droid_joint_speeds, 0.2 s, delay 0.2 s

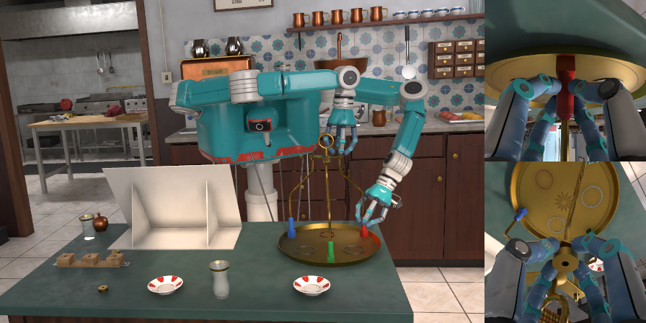R joints 102 5 -73 64 -84 97 -75, 416 86 295, -1 -11 -99, 90 -43 4, 22, tips 0 -17 124, 18 0 124, 0 19 123, -18 0 123. L joints 69 57 -105 98 -54 23 67, 414 173 53, 1 -61 -79, 69 58 -44, 12, tips 0 13 122, 15 0 123, 0 -12 123, -12 0 123. Torso joints 486. Base. Camera 1558 -651 575, -91 34 -22, 36 93 -7

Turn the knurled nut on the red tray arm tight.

[0.01, 0.02, -0.01, 0.02, 0.02, -0.02, 0.50, 0.85, 0.000, -0.029, 0.014, 0.037, 0.000, 0.020, 0.000, 0.026, 0.015, -0.029, 0.000, 0.014, 0.00, 0.00, 0.00, 0.00, 0.00, 0.00, 0.00, 1.00, 0.000, 0.000, 0.000, 0.000, 0.000, 0.005, 0.000, -0.005, 0.000, 0.000, 0.000, 0.005, 0.000, 0.000, 0.000, 0.00]
